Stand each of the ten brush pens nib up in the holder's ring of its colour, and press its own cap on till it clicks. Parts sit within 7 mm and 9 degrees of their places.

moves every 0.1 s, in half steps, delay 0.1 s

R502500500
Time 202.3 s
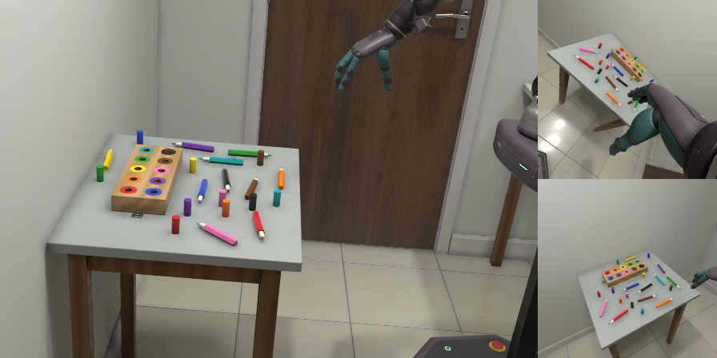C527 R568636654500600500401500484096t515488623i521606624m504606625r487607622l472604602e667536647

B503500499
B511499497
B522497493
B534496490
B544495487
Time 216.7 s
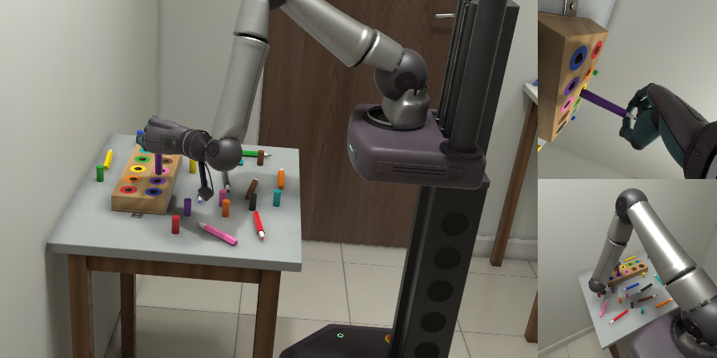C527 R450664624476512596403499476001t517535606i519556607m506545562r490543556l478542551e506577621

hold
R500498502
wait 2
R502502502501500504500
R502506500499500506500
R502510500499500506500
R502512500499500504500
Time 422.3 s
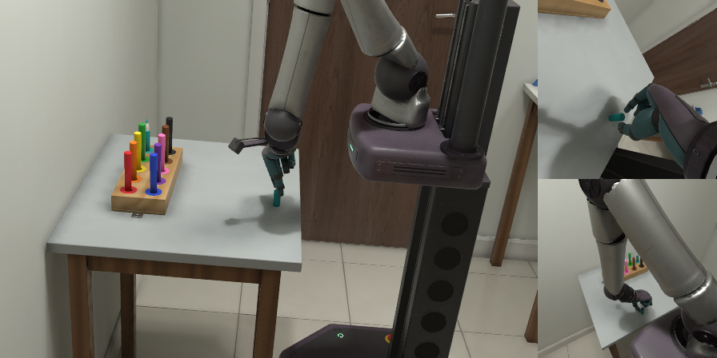C527 R521691620524597506476500597009t515530625i515564626m506544574r490540566l478540559e534553594

Rt500505500i501493500
Rt501504499i501496499
Rt501508497i501492497m500500498r500501498l500500498
Rt502509496i501491496m500500497r500500497l501500497
Rt502511497i501489497
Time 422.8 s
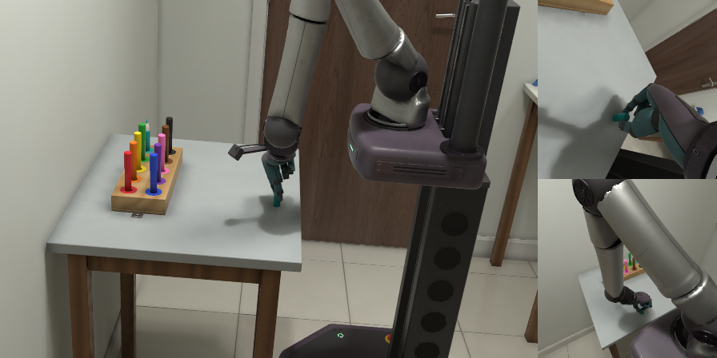C527 R521694620524597506476500597004t514533625i516560626m506544573r490540565l478540558e532556592

R502494502m500500497r500500497l501501498
R498484502m500500497r500500497l500500498
R485460510e518468538
R467438519m500500497r500500497l500500498
R433418537
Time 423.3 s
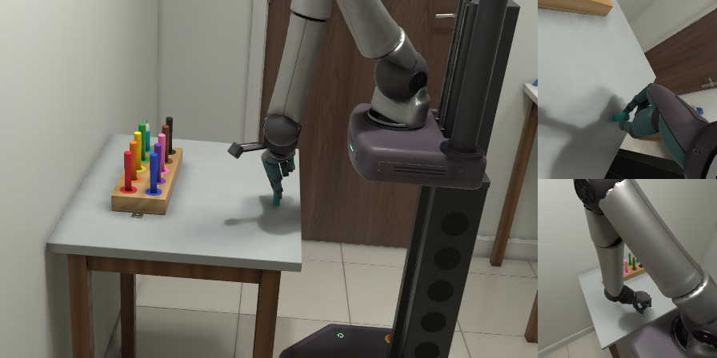C527 R520692620524597506476500597003t515533625i515560626m506544569r491540561l479540555e533554593

R405408553m500500497r499500497l500501498
R381404565
R370402573i502489496m500500497r500501498l500501498
R366402576
R366404576
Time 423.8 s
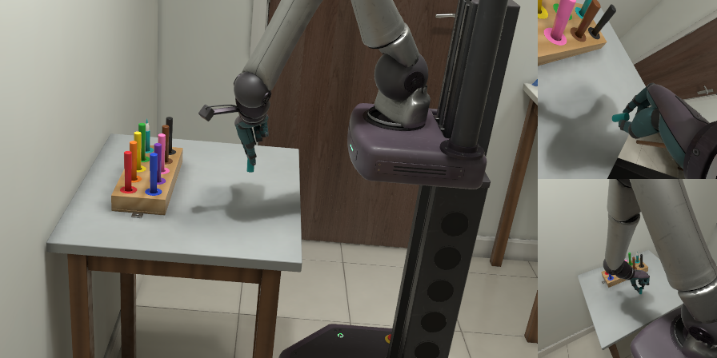C527 R502674630524597505476501597004t515533625i515560626m507544566r490540558l478541553e539545608

R366418575t500511497m500501498r499501499l500501499
R364438574e459520537
R364462576e438536534
R364482576r500502499e426550534
R364494576e420560533
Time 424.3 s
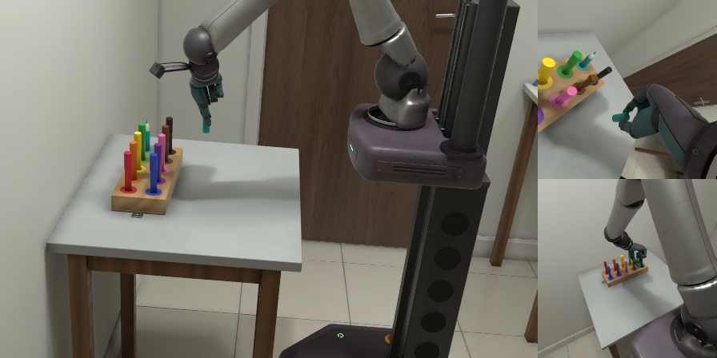C527 R474659645524597505476501597004t515533625i516559626m507545563r490542557l478542551e534546616

R366498574
R369500571
R381502565
R407508551
R437512536500500502500
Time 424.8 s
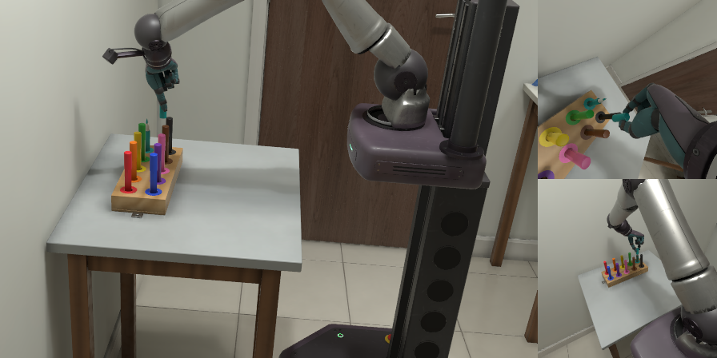C527 R446658659524597505476501597004t514533625i516559626m507545563r490543556l478542551e518560623

R467512519
R485510508
hold
hold
R502500502
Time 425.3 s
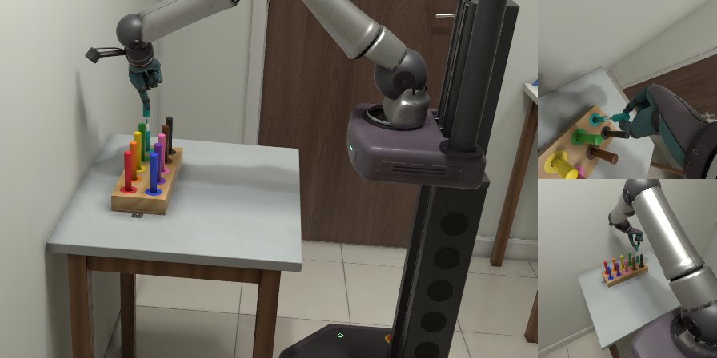C527 R438661664524597505476501597004t514533625i516559626m507545563r490543556l478542551e512567625

Rt502511497
hold
hold
R504512499502500502500
R504526499506500501500
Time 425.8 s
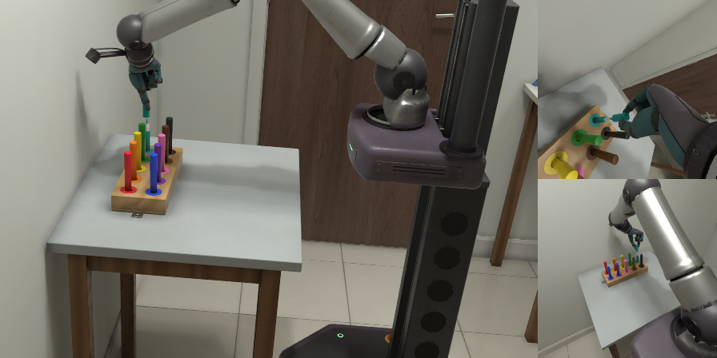C527 R438661664523597506476500597004t515533625i516559626m507545563r490543556l478542551e512567625

R504538499
R502542500
R504538501
R504530501t501508498i501492498
Rt500503499i500497499
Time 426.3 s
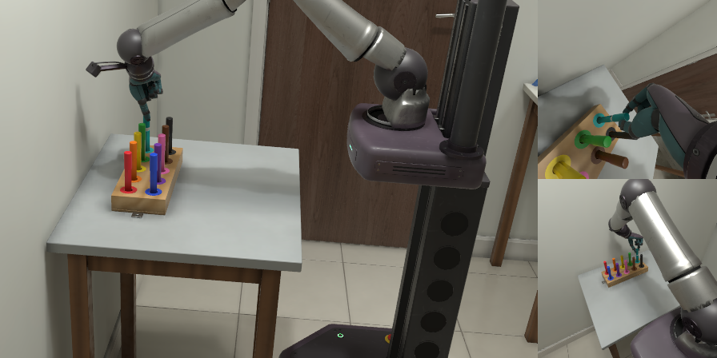C527 R438669664523597508476498597004t515533625i516559626m507545563r490543556l478542551e510570623

R502504502t500499500i500501500
R502490502t500497500i500503500
R502480502t500495500i500505500
R499468508t500494499i499507499m500498503r500498503l501498503
R499466516t500496499i499504499m500499504r500499503l500499503
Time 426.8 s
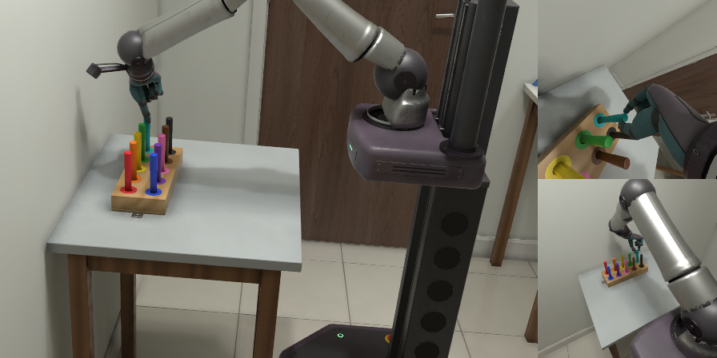C527 R438667664523597508476498597011t515528625i515565626m507545563r490543556l478542551e510570623

R494474525t500499500m500499508r500498507l500499504
R494488529m500500505r500499503l500499502
R495504523r500500502l501497504
R498516512m500500502r500500502l501498503
R501520504l501499503
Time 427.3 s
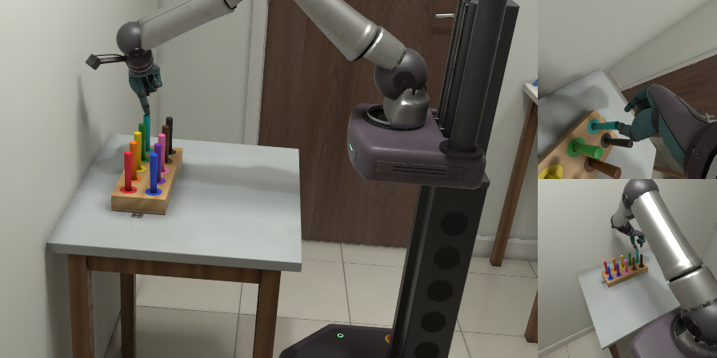C527 R437665668523597508476498597013t514527625i515567625m507543570r490541562l479538557e510570625

R502520502m500500502e491512507
R504520501m499500502r500500502l500500501
R504518501t503499500m499500502r500500502l500501501
Rm500500502
Rt506498501r500499501
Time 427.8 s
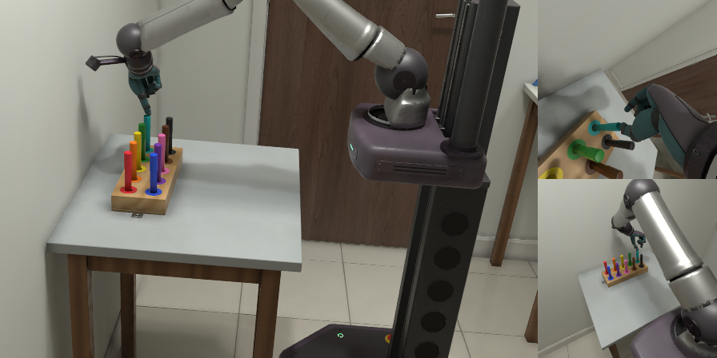C527 R437666668523597508476498597011t511529623i515567625m506543573r490541565l479539559e510570627

Rt507498501r500499501
Rt508497501m500501501
R504510499t508497502
R505500503500500500500t509496502
R503492504
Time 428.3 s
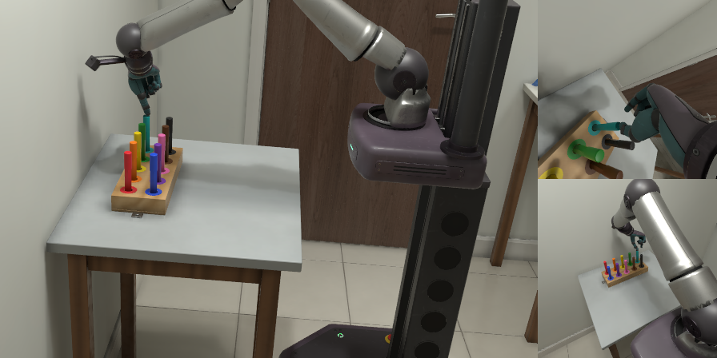C527 R436666669523597507476498597012t514528624i515567625m507544574r490540566l479539559e510570627

R505486503t507497501
R505468495
R510440484t501500500
R519412465t496489500i500512500
R530394443t495489499
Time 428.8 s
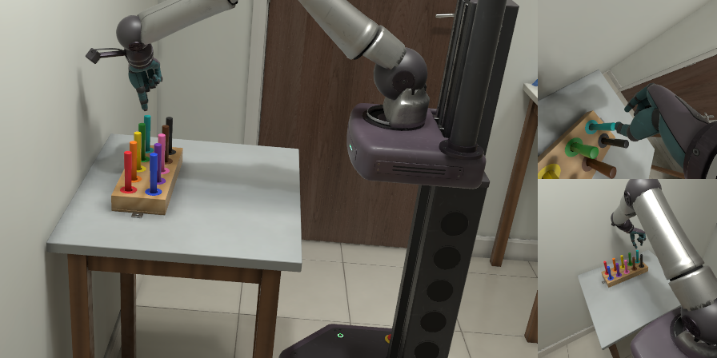C527 R437660668523597508476498597015t520525625i515567625m507544574r490540566l479539559e511568626

R539384423
R545380410
R546382408
R545388414t499499500e563446478
R536406432
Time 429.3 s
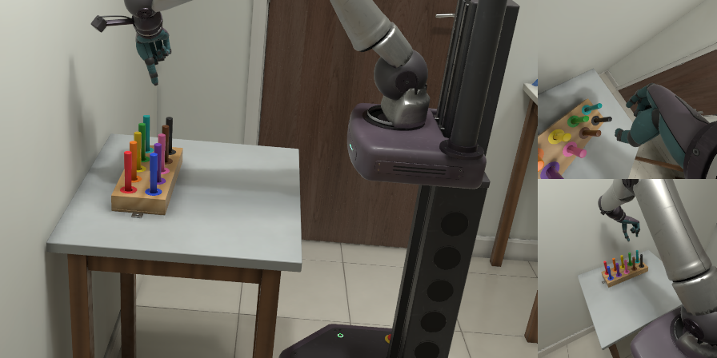C527 R445635650523597508476498597032t516515624i515579625m507544574r490540566l479539559e526552619

R525434454
R514462475
R508482489
hold
hold
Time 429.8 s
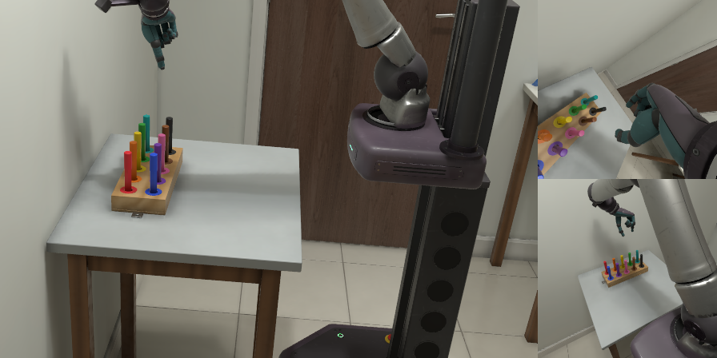C527 R448626644523597508476498597032t515514624i515579625m507544574r490540566l479539559e531549618

hold
hold
hold
hold
hold
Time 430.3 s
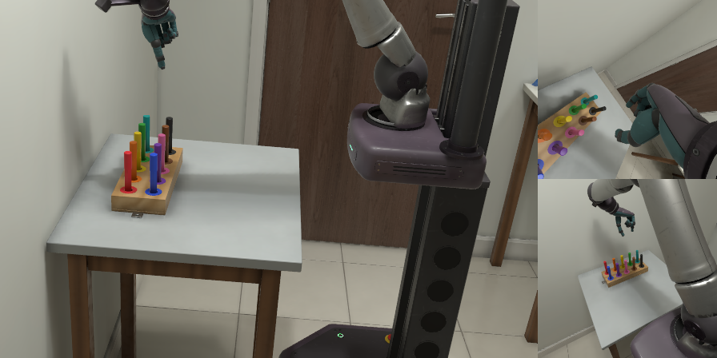C527 R449626643523597508476498597032t515514624i515579625m507544574r490540566l479539559e531548618

hold
hold
hold
hold
hold
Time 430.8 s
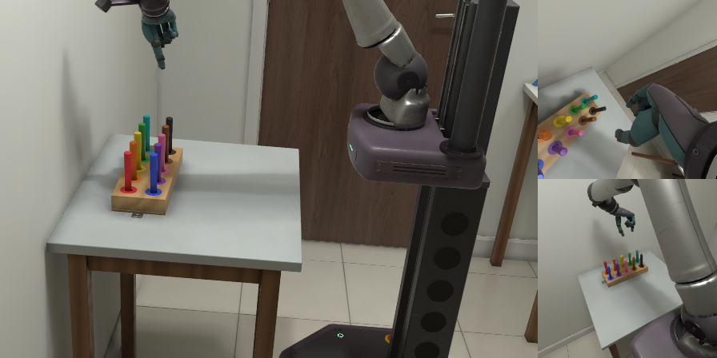C527 R449626644523597508476498597032t515514624i515579625m507544574r490540566l479539559e531548618

hold
hold
hold
hold
hold
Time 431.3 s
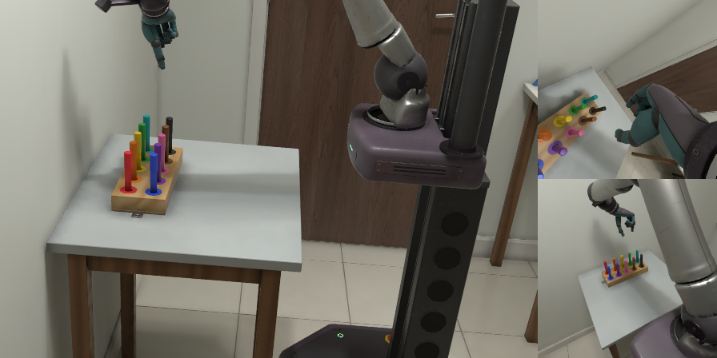C527 R449626644523597508476498597032t515514624i515579625m507544574r490540566l479539559e531548618

done
